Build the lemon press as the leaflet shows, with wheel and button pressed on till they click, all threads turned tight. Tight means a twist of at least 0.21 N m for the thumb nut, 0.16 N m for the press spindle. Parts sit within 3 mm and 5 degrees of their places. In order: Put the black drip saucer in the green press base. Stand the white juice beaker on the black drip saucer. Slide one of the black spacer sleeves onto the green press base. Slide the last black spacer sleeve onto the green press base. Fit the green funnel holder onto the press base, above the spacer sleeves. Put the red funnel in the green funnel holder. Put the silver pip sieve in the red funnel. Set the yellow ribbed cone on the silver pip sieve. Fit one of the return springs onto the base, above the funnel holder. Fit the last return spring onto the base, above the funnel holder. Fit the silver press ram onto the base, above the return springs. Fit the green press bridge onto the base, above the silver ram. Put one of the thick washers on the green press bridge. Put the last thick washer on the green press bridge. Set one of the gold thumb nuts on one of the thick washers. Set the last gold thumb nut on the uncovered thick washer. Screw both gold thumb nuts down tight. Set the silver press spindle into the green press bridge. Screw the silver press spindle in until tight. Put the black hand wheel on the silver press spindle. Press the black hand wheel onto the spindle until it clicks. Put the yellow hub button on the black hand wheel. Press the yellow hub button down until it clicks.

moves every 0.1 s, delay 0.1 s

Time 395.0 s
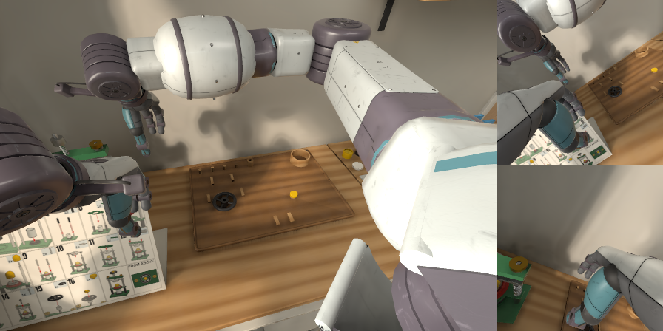C542 R431592380497600499496501600089t521504653i534613655m509613654e542536382 L443588313500600500520500402036t522470653i533414655m509414654e367578217 E448542

R550544502e546516494
R549544500500501499500e547513493
R548547497
R545547495500501499500
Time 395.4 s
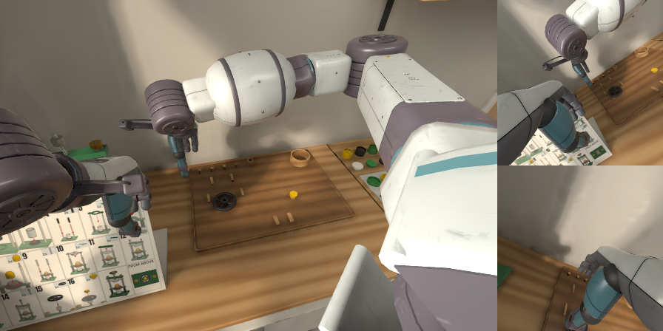C542 R452611380498600500497500600096t521500653i534616655m510616654e563543380 L443588313500600500520500402036t522470653i533414655m509414654e367578217 E448542

R542547493
R538548492
R530545492500500499500e520508493
R520539493e509507496
